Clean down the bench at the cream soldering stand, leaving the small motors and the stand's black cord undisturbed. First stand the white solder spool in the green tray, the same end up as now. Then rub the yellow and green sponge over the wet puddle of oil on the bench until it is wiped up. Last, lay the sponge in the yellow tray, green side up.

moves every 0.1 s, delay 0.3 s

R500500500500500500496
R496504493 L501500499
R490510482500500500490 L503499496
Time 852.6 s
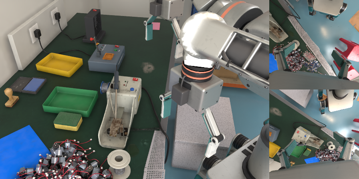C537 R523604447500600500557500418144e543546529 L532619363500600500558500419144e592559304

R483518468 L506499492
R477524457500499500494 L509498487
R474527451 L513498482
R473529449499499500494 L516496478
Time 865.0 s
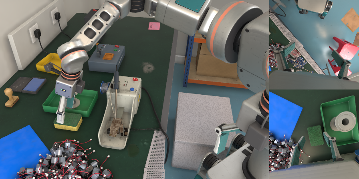C537 R434664432474597505518500598078e499574493 L558614329500600500558500419144e622557274

R501512499
R500513499
R500514499
R500515500
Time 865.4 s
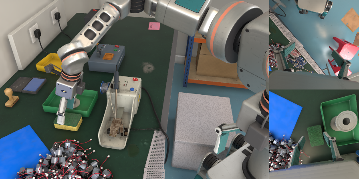C537 R434666432474597505519500598078e498575493 L558614329500600500558500419144e622557274

R500516500e498501495
R500514500e498499494
R500511500
R500507500
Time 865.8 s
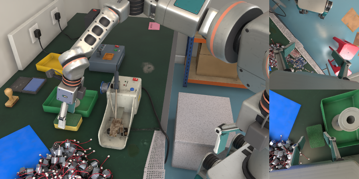C537 R434672432474597505519500598078e498577491 L558614329500600500558500419144e622557274

hold
hold
hold
R500501499499500500464
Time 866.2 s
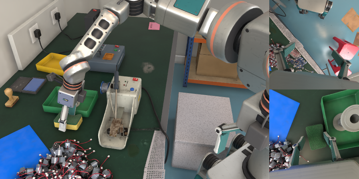C537 R434674432474597505519500598078e497576490 L558614330500600500558500419144e622557274

hold
hold
hold
hold
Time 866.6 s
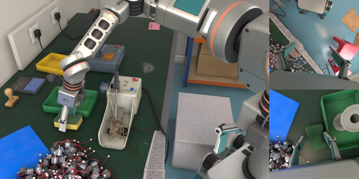C537 R434674432474597505519500598078e497577490 L558614329500600500558500419144e622557274

hold
R499503499
hold
hold
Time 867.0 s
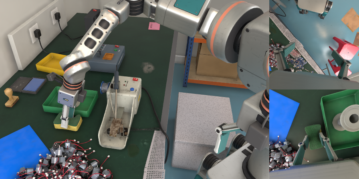C537 R434674432474597505519500598044e497576490 L558614329500600500558500419144e622557274

R500488499
R502473498
R507459493499499500500
R514455490500497500500
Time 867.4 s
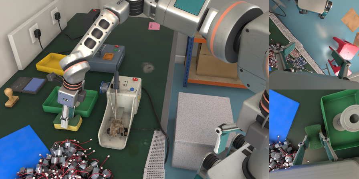C537 R434673432475597505519500598043e497576490 L558614329500600500558500419144e622557274

R521461486500488500500
R526473483501478500500e509489514
R532484479500471499500
R537491475500469499500
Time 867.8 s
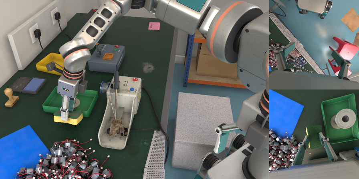C537 R438658429474596503514500599043e500569493 L558614329500600500558500419144e622557274

R542496472500468499500
R544499470500468500500
R544500470500467500500
R545500470500467500500e501499502
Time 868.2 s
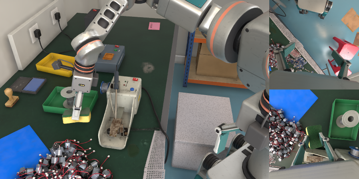C537 R453654420475597493473500596043e503567498 L558614329500600500558500419144e622557274

R545500470500468499500e499501499
R545500470500468499500
R545501470500468499500
R546501470499468499500
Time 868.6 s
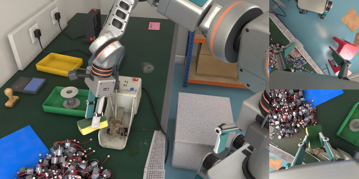C537 R467654410478596485441499581043e503566498 L558614329500600500558500419144e622557274

R545501471499468499500
R544502472500467499500
R540507474500467499500e493501483
R535513477500468499500
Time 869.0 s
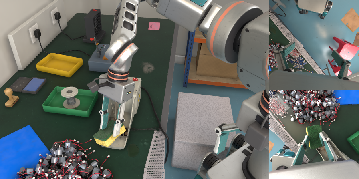C537 R484654400486597478414499552043e502564494 L558614329500600500558500419144e622557274

R528522482499468499500
R521527486499468500500
R514531491499471500500
R508530495500476500500
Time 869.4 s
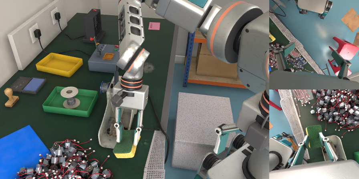C537 R497658392496597475401500514043e500565487 L558614329500600500558500419144e622557274

R503521499500485499500
R501510500
hold
hold
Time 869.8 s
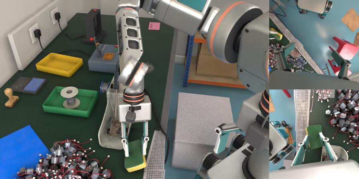C537 R501668389504597475401500483043e497569482 L558614329500600500558500419144e622557274

hold
R500505500
R500507500500500500540
R500506500500500500540
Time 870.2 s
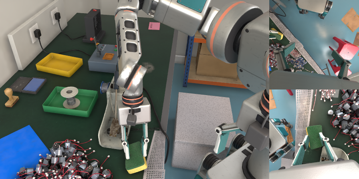C537 R501669390505597475402500481043e497569482 L558614329500600500558500419144e622557274

R499503500500500500540
R499500500500500500540
R500499500500500500535
hold
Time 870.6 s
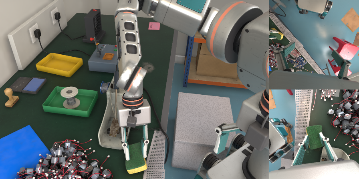C537 R501671390505597475402500481057e497570482 L558614329500600500558500419144e622557274

hold
hold
R501505501500501500496e499505503
R502509502499501500492
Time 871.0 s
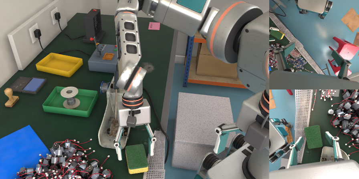C537 R501670390505597475402500481092e497570482 L558614329500600500558500419144e622557274

R502512503
R501510502
R501507501
hold
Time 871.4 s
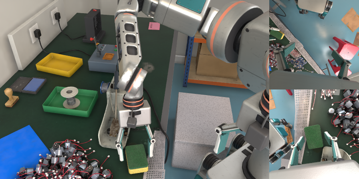C537 R501673390505596474402500482084e496572483 L558614330500600500558500419144e622557274

hold
R500500500500500501460
R500500500500500500460
R500500500500500500460
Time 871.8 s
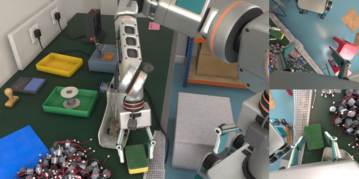C537 R501674390505596474402500482084e496573482 L558614329500600500558500419144e622557274

R500500500500500500460
R500500500500500500478
R500501500
hold
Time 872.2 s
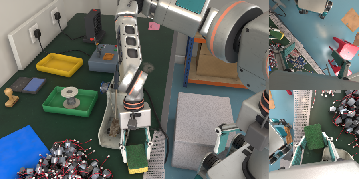C537 R501674390504596474402500482046e496572482 L558614329500600500558500419144e622557274

hold
hold
hold
R498503498501501500500
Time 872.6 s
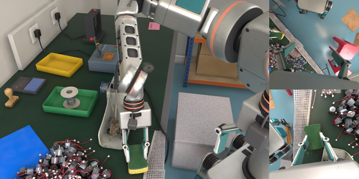C537 R501674390505596474402500482044e496572482 L558614329500600500558500419144e622557274

R497504498
R499504508501501500500
R502503521
R505503533
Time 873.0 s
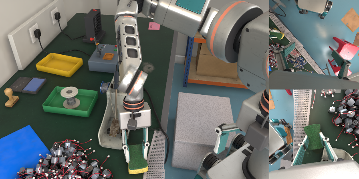C537 R501675390504597474401500483044e496572481 L558614330500600500558500419144e622557274

R508503539
R508502535
R507502526
R502503506
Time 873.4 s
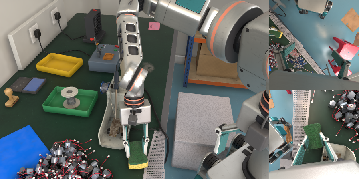C537 R502675398504596474401499483044e498573491 L558614329500600500558500419144e622557274

R497503488e494499484
R494503473e488500469
R493502465
R493503466
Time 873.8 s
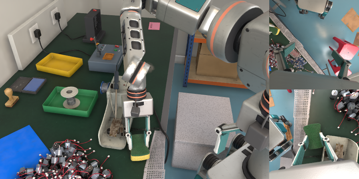C537 R503675402504597474401500483044e499573494 L558614330500600500558500419144e622557274

R494501473
R499500493
R503501513
R506502529
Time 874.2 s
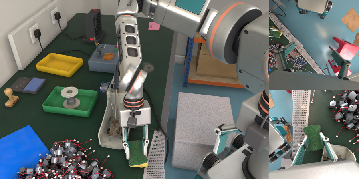C537 R501675392505597476401501483044e496573483 L558614329500600500558500419144e621557274

R507502537
R508502535
R506502526
R502503506
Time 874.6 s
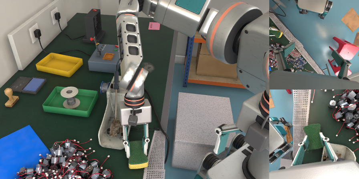C537 R502675399504597474401499483044e498573491 L558614329500600500558500419144e622557274

R497503487
R494503470
R491501460e487497457
R491497456e488499458
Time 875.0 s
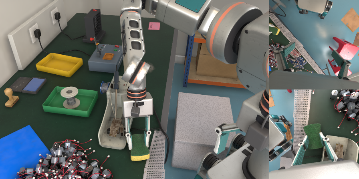C537 R503675402504597474401500483044e499573494 L558614330500600500558500419144e622557274

R493492458
R495484458
R497476457
R500474460
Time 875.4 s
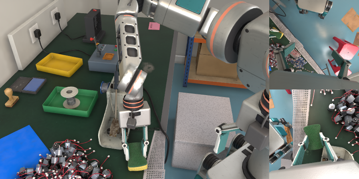C537 R500674387505597476401500483044e496572480 L558614329500600500558500419144e621557274

R502479465
R501488477
hold
hold
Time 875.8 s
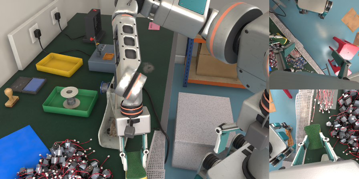C537 R500666374504597475401500483043e495568467 L558614330500600500558500419144e622557274

hold
hold
R498485502
R494470506500501500500
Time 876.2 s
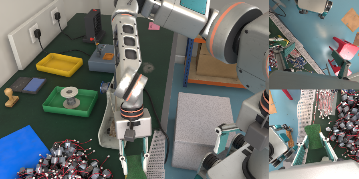C537 R500664372504597475401500483043e495567465 L558614330500600500558500419144e622557274

R483460517499506501500e508485527
R471463529499512501500e509489538
R460475539499517501500e510496544
R454487545500520500500e509501544
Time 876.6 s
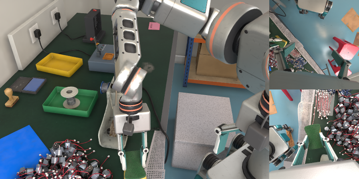C537 R498656374503597474401499486043e497563470 L558614329500600500558500419144e622557274

R452496548500520500500e508508542
R451499549500520501500e509510541
R451499550500520502500
R453499550500520502500
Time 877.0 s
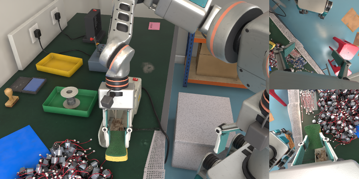C537 R482649388497596473400499508043e500563486 L558614329500600500558500419144e622557274

R455499552500520501500
R457499554499521501500
R459500556499521502500e513513532
R461500557500521502500e513516531
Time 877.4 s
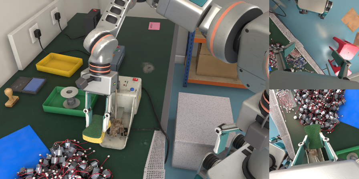C537 R465649406489596474405498532043e503567499 L558614329500600500558500419144e622557274

R464500558500520502500e514517530
R466500560500520501500e515517529
R469500562500520501500e517517529
R472500563500521501500e517518527
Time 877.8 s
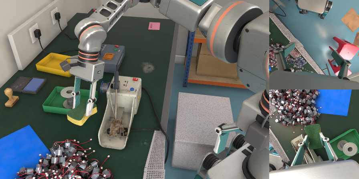C537 R451649426481595476417497555043e508572511 L558614329500600500558500419144e622557274

R474501564500520501500e517521526
R476501564500520502500
R476501565500520502500
R477501565500520501500
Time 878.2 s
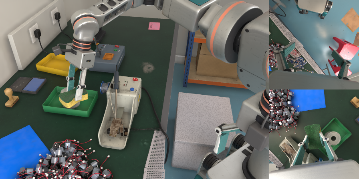C537 R440649448475595481433497574043e514579522 L558614329500600500558500419144e622557274

R476501565500520501500
R476501565500520501500
R477501565500520501500
R477501565500520501500
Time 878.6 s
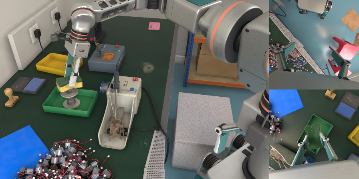C537 R431649471470594486453498588043e520587529 L558614329500600500558500419144e622557274

R477500565500520502500
R477501566500521502500
R477500565500521501500
R476501565501520501500
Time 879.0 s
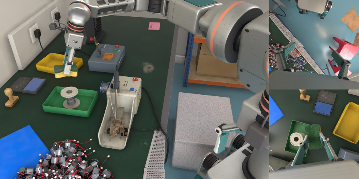C537 R422650494466594493476499597043e522591531 L558614329500600500558500419144e622557274

R476500565501520501500e489486490
R476502565500520502500e485487485 Le499501501
R478511561500522502500e481490480 Le499500501
R480520552500522502500
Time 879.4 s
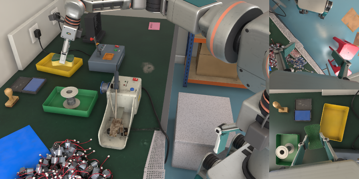C537 R413650521465594502504499600043e520588529 L558614329500600500558500419144e622557274

R486528536500520502500
R491530519500515502500
R496522507501509501500
R499511502501504501500
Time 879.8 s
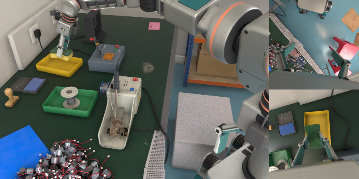C537 R406658538465593510529501596043e513586522 L558614329500600500558500419144e622557274

hold
hold
hold
R499512499500500498500
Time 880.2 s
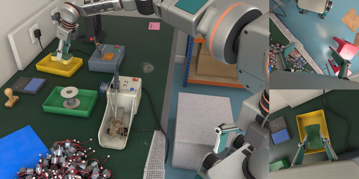C537 R406662539465593513534500594043e512587520 L558614329500600500558500419144e622557274

R498523499499500496500
R498530499
R499529500
R500520500
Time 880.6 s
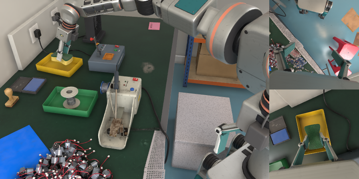C537 R406665538467593512534500594043e509588517 L558614329500600500558500419144e622557274

R500510500e497503495
Re498499496
R500502500
hold
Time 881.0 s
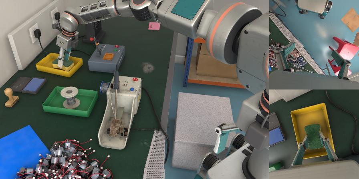C537 R405673538468594512534500594044e506591514 L558614329500600500558500419144e622557274

hold
hold
R501501500500499500540
R501501500499499500540
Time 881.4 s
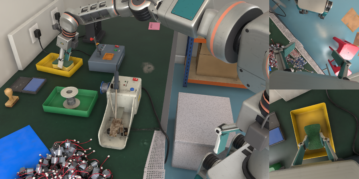C537 R405673538468594512534500594044e506591513 L558614329500600500558500419144e622557274

R501500500499499500540
R501497500500500500540
R501483500500500500527
R501467499
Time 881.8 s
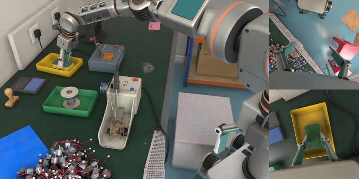C537 R406673538468594511533500594061e506591513 L558614329500600500558500419144e622556274

R503451499
R503444499
R503448499
R503458499
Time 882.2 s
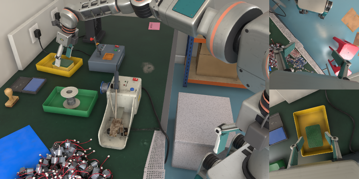C537 R406664538468594511533500594088e509586516 L558614329500600500558500419144e622556274

R502475499
hold
hold
hold
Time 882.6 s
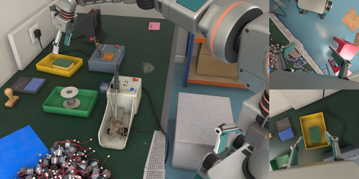C537 R407648538467594511533501594088e511579518 L558614329500600500558500419144e622556274

hold
hold
hold
hold
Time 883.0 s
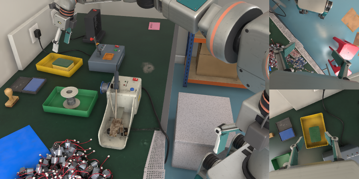C537 R407647538468594511533500594088e511579518 L558614329500600500558500419144e622556274

hold
hold
hold
hold
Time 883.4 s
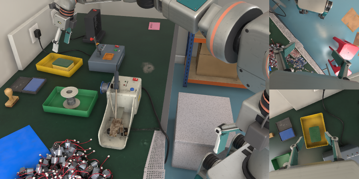C537 R407647538468594511533500594088e511579518 L558614329500600500558500419144e622556274

hold
hold
hold
hold
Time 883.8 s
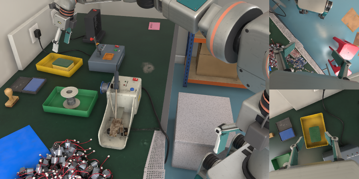C537 R407647538468594511533500594088e511579518 L558614329500600500558500419144e622556274

hold
hold
hold
hold
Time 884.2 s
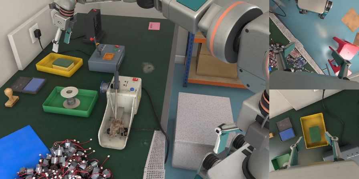C537 R407647538468594511533500594088e511579518 L558614329500600500558500419144e622556274

done
